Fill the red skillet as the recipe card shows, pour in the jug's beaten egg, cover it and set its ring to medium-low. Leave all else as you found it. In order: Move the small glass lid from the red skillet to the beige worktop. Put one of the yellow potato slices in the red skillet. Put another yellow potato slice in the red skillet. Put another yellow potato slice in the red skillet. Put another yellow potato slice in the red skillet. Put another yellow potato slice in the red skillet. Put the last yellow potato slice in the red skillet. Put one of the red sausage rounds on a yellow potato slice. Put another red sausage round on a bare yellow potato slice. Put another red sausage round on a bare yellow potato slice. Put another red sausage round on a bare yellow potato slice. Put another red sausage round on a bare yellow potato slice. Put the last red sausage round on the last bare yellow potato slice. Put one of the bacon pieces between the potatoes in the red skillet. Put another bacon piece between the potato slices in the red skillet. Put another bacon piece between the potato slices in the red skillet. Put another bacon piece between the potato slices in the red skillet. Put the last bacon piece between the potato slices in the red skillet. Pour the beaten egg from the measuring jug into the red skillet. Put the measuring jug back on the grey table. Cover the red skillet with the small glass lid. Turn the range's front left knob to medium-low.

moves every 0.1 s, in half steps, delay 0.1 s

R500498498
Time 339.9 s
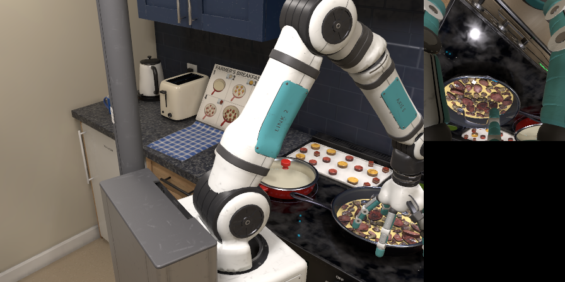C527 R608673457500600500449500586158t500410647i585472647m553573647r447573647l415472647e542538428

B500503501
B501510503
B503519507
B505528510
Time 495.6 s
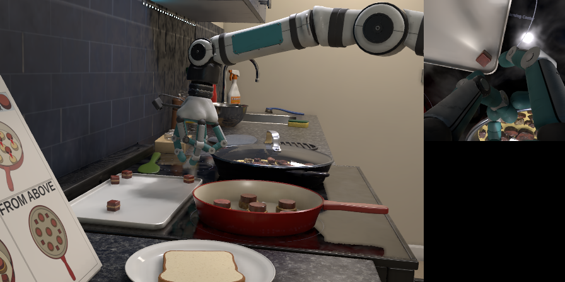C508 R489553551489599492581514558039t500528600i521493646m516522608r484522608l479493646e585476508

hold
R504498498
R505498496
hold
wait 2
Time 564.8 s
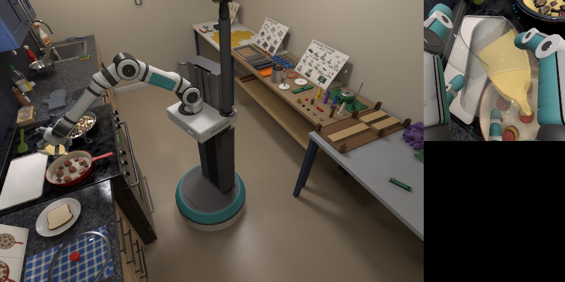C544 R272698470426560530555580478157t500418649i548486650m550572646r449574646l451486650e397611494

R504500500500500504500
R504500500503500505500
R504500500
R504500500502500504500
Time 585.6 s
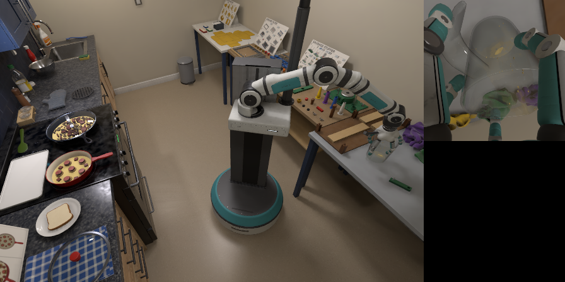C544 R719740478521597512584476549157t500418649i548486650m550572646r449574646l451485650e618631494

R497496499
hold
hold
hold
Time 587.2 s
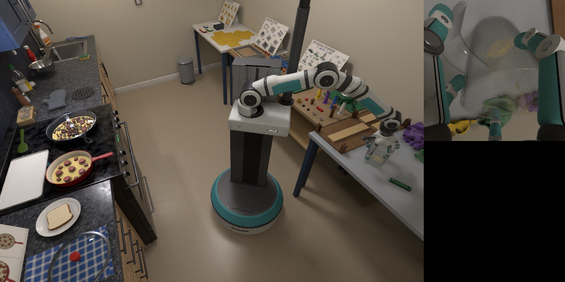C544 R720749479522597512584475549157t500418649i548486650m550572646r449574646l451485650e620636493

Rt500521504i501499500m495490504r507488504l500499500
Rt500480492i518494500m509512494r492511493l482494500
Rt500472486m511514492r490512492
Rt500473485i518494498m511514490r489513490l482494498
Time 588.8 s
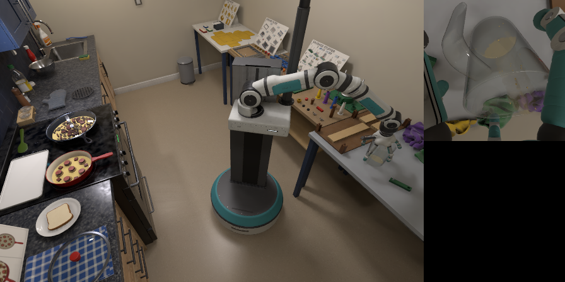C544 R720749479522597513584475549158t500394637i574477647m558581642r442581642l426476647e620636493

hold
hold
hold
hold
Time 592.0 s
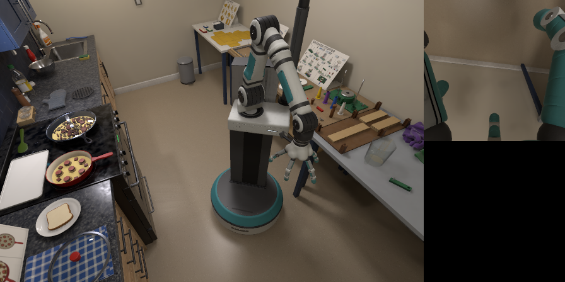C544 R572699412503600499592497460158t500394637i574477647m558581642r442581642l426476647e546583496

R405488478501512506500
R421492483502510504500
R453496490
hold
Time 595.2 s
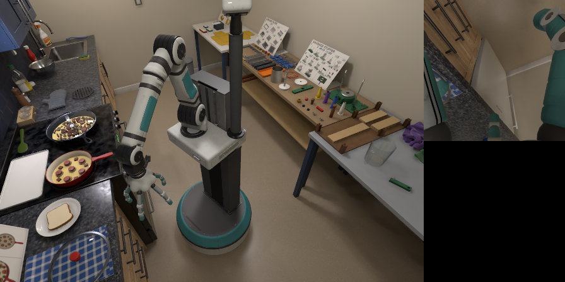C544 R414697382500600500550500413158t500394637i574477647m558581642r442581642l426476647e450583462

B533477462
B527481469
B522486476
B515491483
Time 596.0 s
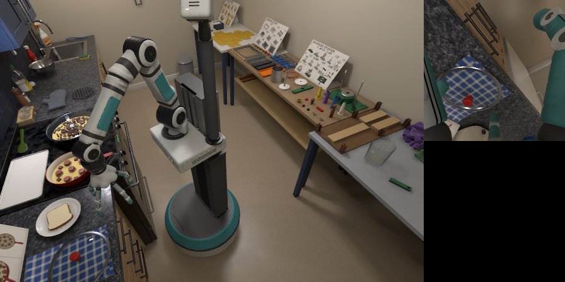C544 R384697386500600500540500408158t500394637i574477647m558581642r442581642l426476647e429583462

hold
hold
hold
hold
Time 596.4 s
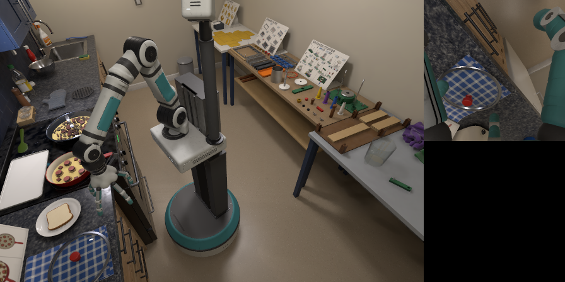C544 R384697386500600500540500408158t500394637i574477647m558581642r442581642l426476647e429583462

R483506479500506500500t500518509m493491505r507491504l501500500
R466516452500512500500t500521509i497501499m491488505r509488504l505501500
R451524431500516500500t500521507i493502500m491487504r509487504l508502500
R442528422500522500500t500514502i491502499m492489501r507490501l510503500
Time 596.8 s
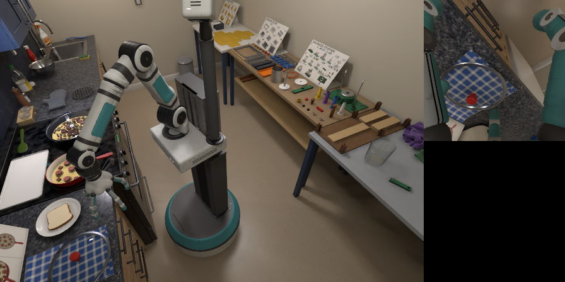C544 R378701376500600500532500405155t500414646i571478647m550569647r450569646l431477647e423586452

R437528417498526501500t500510500i490503500m493491500r507491500l510504500
R436528415498528501500t500507500i490503500m494491500r507491500l511504500
R439528416498528501500t500507500i489503500m494492500r506491500l511504500
R441526420498526501500t500508500i489504500m494491500r506491500l511503500
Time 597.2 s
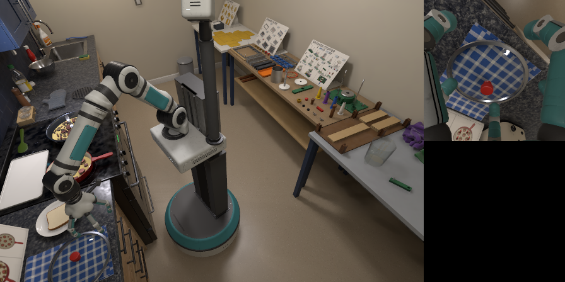C544 R364708357501600501512501401128t500426647i558481647m542558647r458558647l443482647e411598434

R447524428498522501500t500509500i489504500m493491500r506491500l511503500
R453522436496520502500t500510500i489504500m493491500r507491500l511504500
R459518444496516502500t500510500i489503500m493491500r507491500l511504500
R466514452498512501500t500510500i489503500m493491500r507491500l511504500
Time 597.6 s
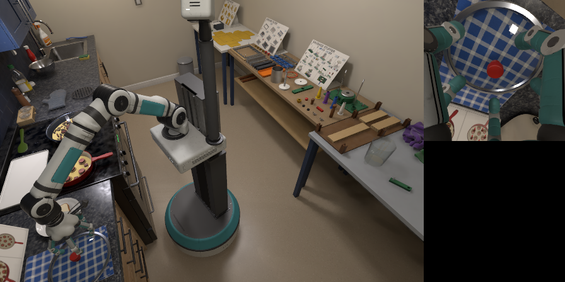C544 R353713342501600500497500400102t500439647i545485647m534547647r466547647l456486647e403611422

R473510462498510501500t500509500i490503500m493490500r507491500l505502500
R478508473499508503500t500509500i495502500m493490500r507490500l505502500
R489504486t500510500i496501500m493490500r507490500l503501500
Rt500511500m496494500r506491500
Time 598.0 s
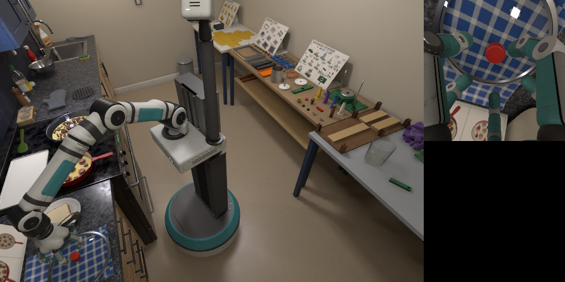C544 R348716335500600501491501400075t500451647i536488647m525535647r474536647l464489647e400619417

Rt500511500m497496500r503496500
Rt500505500m498497500r502497500
Rt500505500
R499502503t500504498i494502498m496495498r504495498l506502498
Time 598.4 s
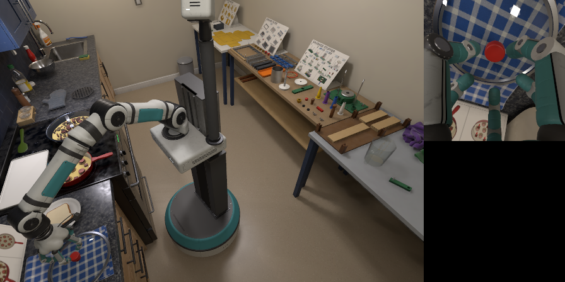C544 R348715335500600500491500400061t500460647i535488647m522531647r478530647l465489647e400619417

R499524503t500501500i500501500m500499500r500499500l500499500
R499546503t500501500i501500500l499499500
R501554502t500500501i503499501r499502501
R501548502
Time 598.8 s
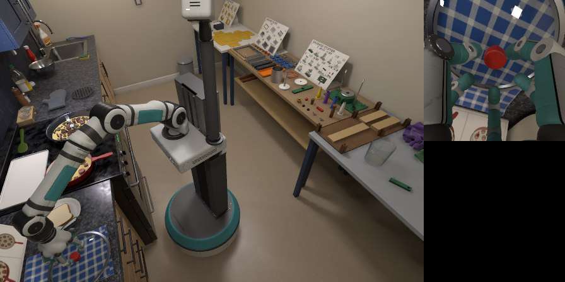C544 R348724335500600500491500400057t500463646i534489646m522530647r478529646l465488646e399623415

R502540504
R502528504
R502514504
R499502503
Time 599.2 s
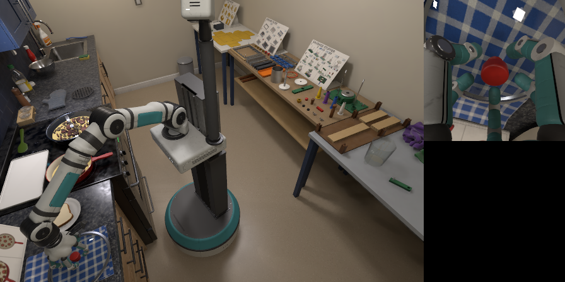C544 R348731335500600500491500400058t500463647i535489647m522530647r479530647l465488646e398625413

hold
hold
hold
hold
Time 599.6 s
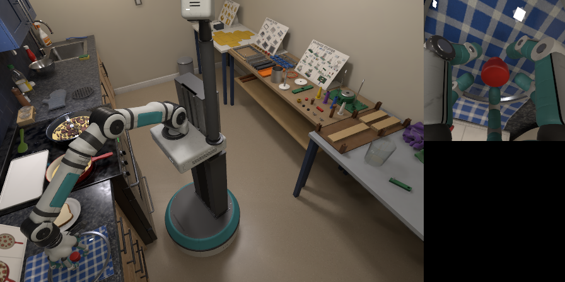C544 R348731335500600500491500400058t500463647i535489647m522530647r479530647l465488646e398626413

hold
R503496501
hold
hold
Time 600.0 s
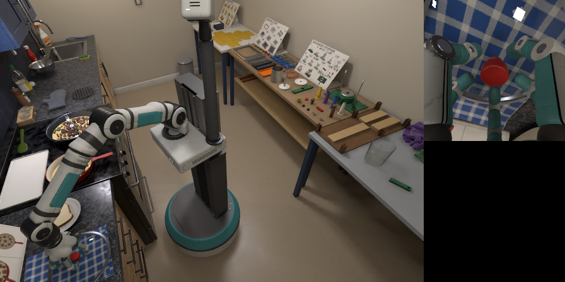C544 R348731334500600500491500400058t500463647i535489647m522530647r479530647l465488646e398626413

R500498504
hold
Rt500504500i496501500m498497500r502497500l503501500
Rt500505500i495502500m497496500r503496500l504502500
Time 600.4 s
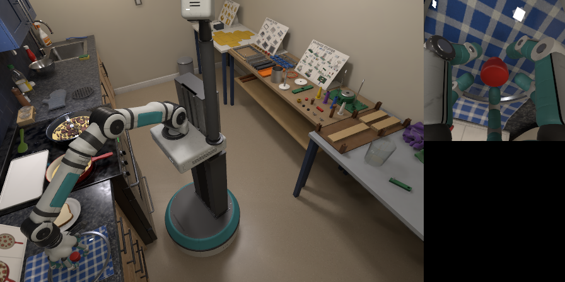C544 R348731335500600500491500400057t500463647i535489647m522530647r479530647l465488646e398625413

Rt500505500i495502500m497496500r503496500
Rt500505500i495502500m497496500r503496500l504502500
Rt500505500i495502500m497496500r503496500l504501500
Rt500505500i495502500m497496500r503496500l504501500
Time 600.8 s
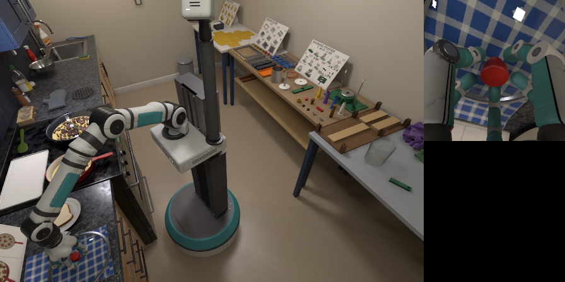C544 R348731335500600500491500400043t500471647i528491647m518524647r483524647l470491646e398625413

Rt500505500i495502500m497496500r503496500l504501500
Rt500505500i495501500m497496500r503496500l504501500
Rt500505500i494501500m497496500r503496500l504501500
Rt500503500i497501500m497496500r503495500l504501500
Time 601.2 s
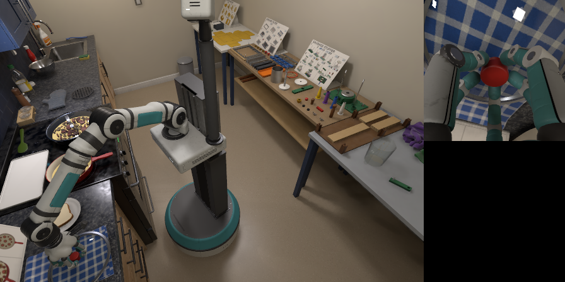C544 R348731335500600500491500400034t500476647i524493647m515520647r485521647l474492646e398625413

Rt500500499i499500499m499499499r500499499l504501500
Rt500500499m500500499l504502500
Rt500506498i492503497m495494497r505494497l504502498
Rt500514494i481506491m488484491r512484491l515505492
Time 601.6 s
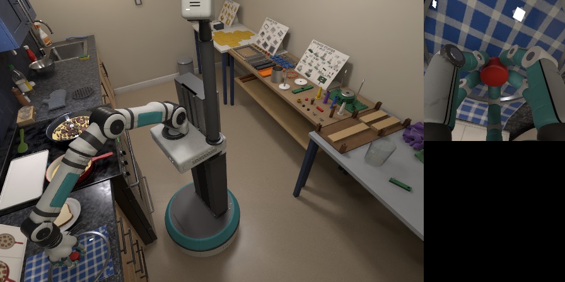C544 R348731335500600500491500400033t500476647i523492647m515520647r485520647l477493647e398625413

Rt500517492i476508487m485480487r515480488l520506488
hold
Rt500516492m487481488l519507489
Rt500517491r515481487
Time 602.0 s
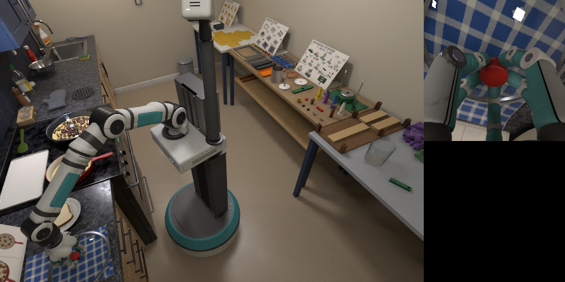C544 R348731335500600500491500400029t500477647i521493647m513518647r486518647l478493646e398625413

hold
Rt500519490i475508485m485479485r516479485l522508486
Rt500520488i472509482m483477483r518477482l525508484
R499478503t500522487i470509480m482475481r519475480l527509482
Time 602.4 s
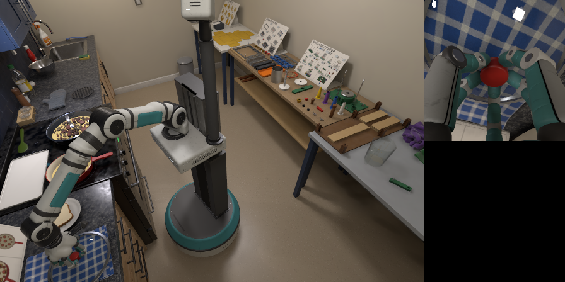C544 R348731335500600500491500400029t500478647i521493647m513518647r486518647l479493646e398625413

R500446504500502500500
R494418514498508501500
R486406536500512500500r519475481
R473422558500514500500
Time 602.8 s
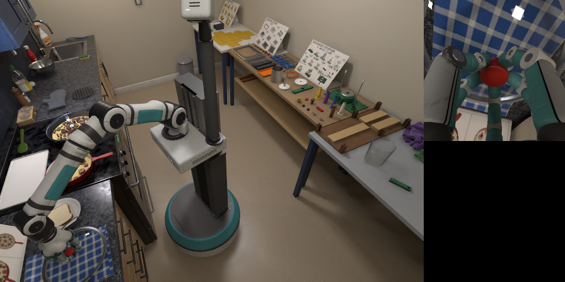C544 R346717338500600500486500401029t500478646i521493647m513518647r487518647l479493646e399618418

R461452579500516500500
R454478592499516498500
R451490595499516498500
R453496594502518499500
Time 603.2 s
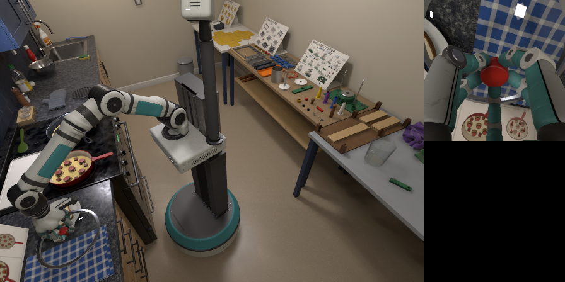C544 R338711354500600499475499403029t500478646i521493647m513518647r487518647l479493646e398610427

R453496594503520501500
R453494596501520502500
R453494596500520500500
R453496596500520500500
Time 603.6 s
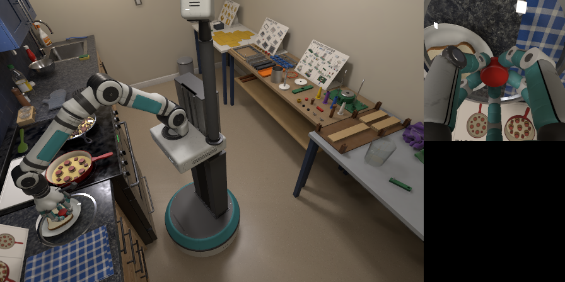C544 R326711377500600500459500409029t500478646i521493647m513518647r487518647l479493646e395604439

R453496596500520500500
R453496596502520499500
R453496594502520499500t500521488i471510481l526508483
R453496594500520500500
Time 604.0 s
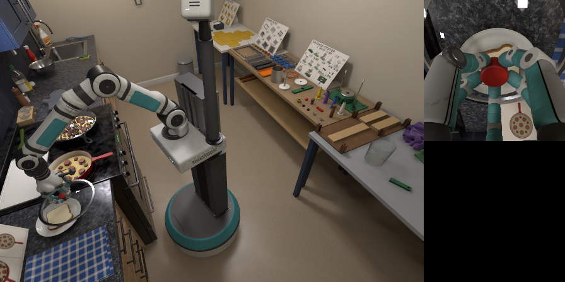C544 R315711398501600500445500416029t500478646i521493647m513518647r487518647l479493646e391601447

R452494597501520502500
R453496596501520502500
R453496594500520500500
R453496594500518500500
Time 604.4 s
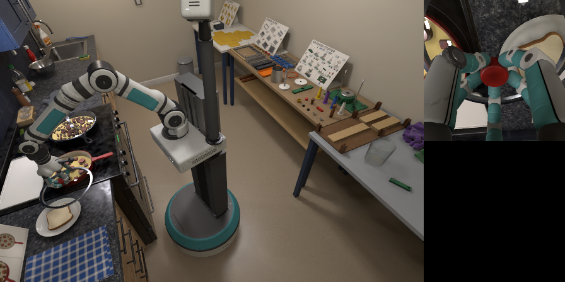C544 R304711419500600500433500426029t500478646i521493647m513518647r487518647l479493646e387601456

R453496594502518499500
R454496593502518499500
R454496593501516502500
R457498590501514502500
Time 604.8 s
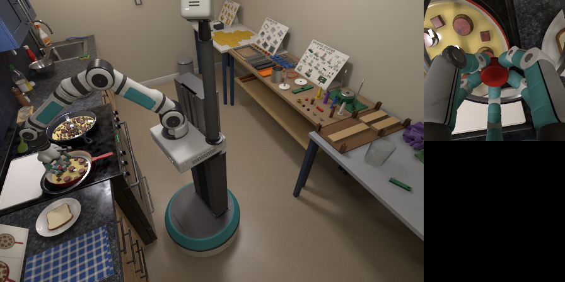C544 R295711437501600500425501434029t500478646i521493647m513518647r487518647l479493646e383603461

R462500581500512500500
R469508564500510500500
R478520546501508502500
R487518529i471511480l527507482
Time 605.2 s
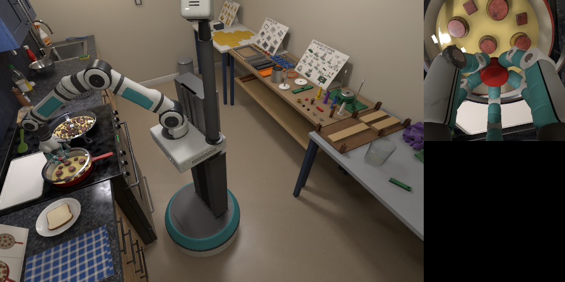C544 R286715455501600500419500442029t500478646i521493647m513518647r487518647l479493646e376607469

R496506511
hold
hold
hold
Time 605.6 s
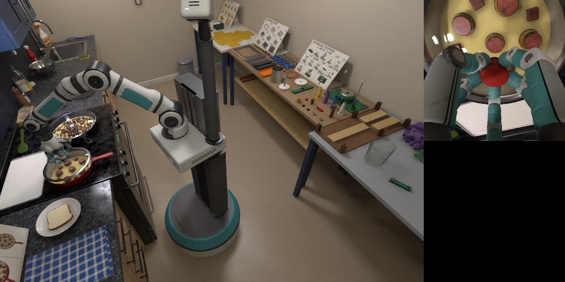C544 R285716456500600500419500442029t500478646i521493647m513518647r487518647l479493646e376608469

hold
R503496501
R504496500
hold
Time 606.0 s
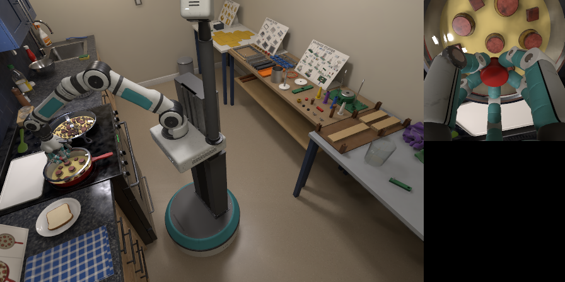C544 R285716456500600500419500442029t500478646i521493647m513518647r487518647l479493646e376608469

R502494499
hold
hold
R502508499
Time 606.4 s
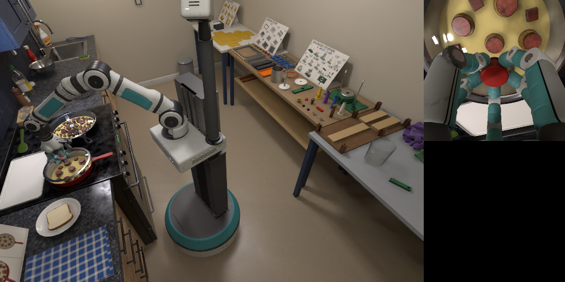C544 R285716456500600500419500442029t500478646i521493647m513518647r487518647l479493646e376608469

R502518499
R502520499
R503514501
R503504501
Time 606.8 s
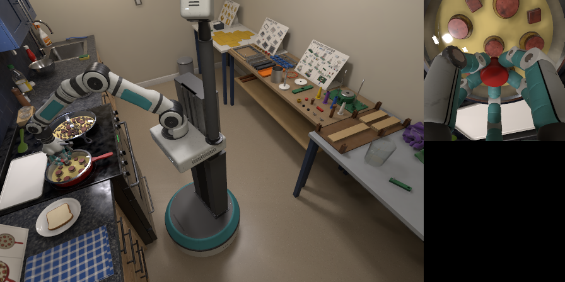C544 R285721455500600500419500442029t500478646i521493647m514518647r487518647l479493646e374610469

R503498501
hold
hold
R503500501t500511495i484506492m490487492r510487492l514504493
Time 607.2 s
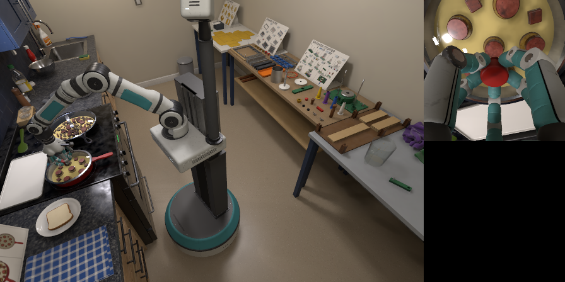C544 R285721455500600500419500442029t500478646i521493647m514518647r487518647l479493646e374610469

Rt500499500i499500500m500499500r500499500l501500500
Ri501500500m500501500r500501500l499500500
R503502501
Rt500500499i500500499m500500499r500500499l500500499
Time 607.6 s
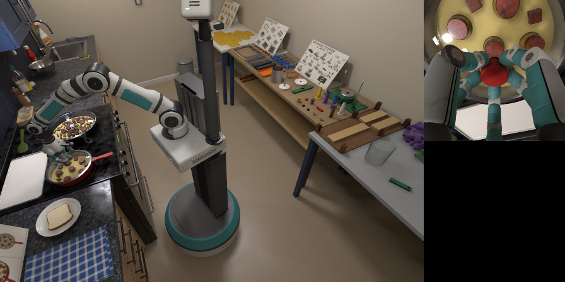C544 R285721455500600500419500442033t500476647i523493647m515520647r486520647l477492646e374610469

Rt500499499i500500499m500500499r500500499l500500499
Rt500495500i504499500m503504500r497504500l496498500
Rt500492500i508497499m505507499r495507499l491497500
Ri507497500m504506500r495506500l492497501
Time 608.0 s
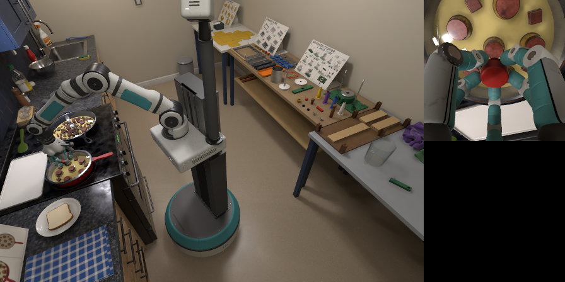C544 R285721455500600500419500442041t500471646i527492647m517523646r483523647l473491646e374610469

Rt500497500i504499500m502503500r498503500l496499501
Ri501500500l500500501
Rm500499500r500499500
hold
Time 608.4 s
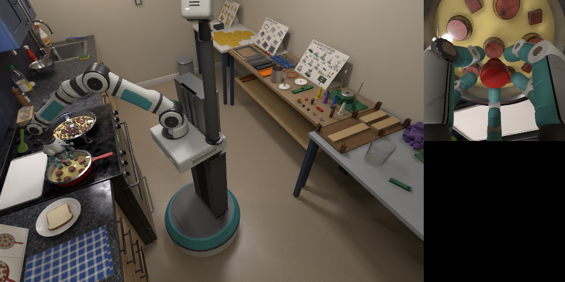C544 R285721455500600500419500442048t500468646i530490646m519526646r481526646l470490647e374610469

hold
hold
hold
R504468500
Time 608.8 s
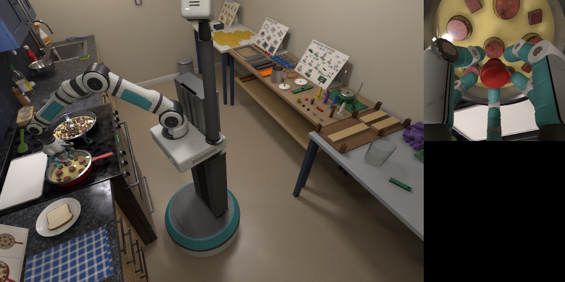C544 R285721455500600500419500442048t500468646i530490646m519525646r481526646l470490647e374610469

R511438504500498500500
R534428519500482500500
R560436535500466500500
R575456544500456500500
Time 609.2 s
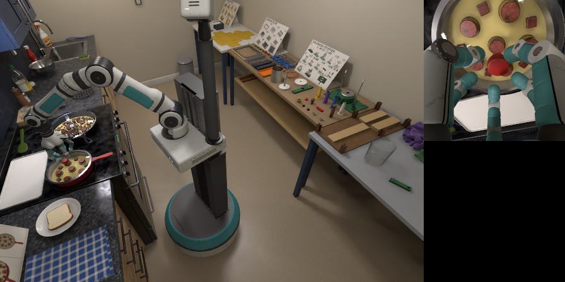C544 R292708459500600500427500432047t500468646i530490646m519525646r481525646l470490647e384600471

R579476544500450500500
R574486542502454499500
R562490536502466499500
R536494520499482498500
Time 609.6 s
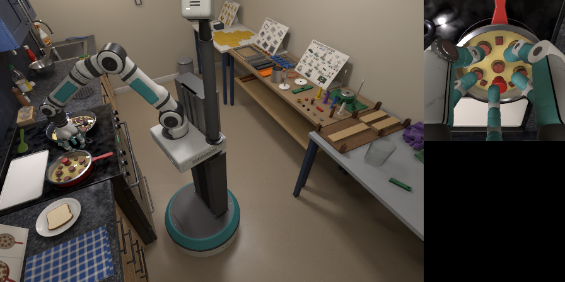C544 R308704468499600500453500411047t500468646i530490646m519525646r481525646l470490647e397591475

R512498507
hold
R500498500502500499500
hold
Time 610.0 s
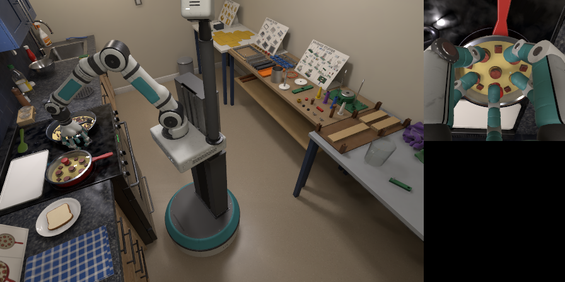C544 R309704469500600500456500410047t500468646i530490646m519525646r481525646l470490647e398591475

hold
hold
B496503500
B489509500
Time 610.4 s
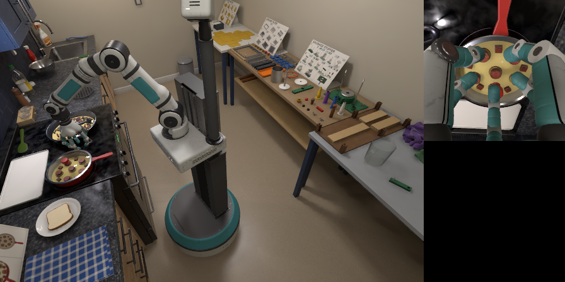C544 R309704469500600500456500410047t500468646i530490646m519525646r481525646l470490647e398591475

R507496501 B481515500
B474521500
B467526500
B462530500
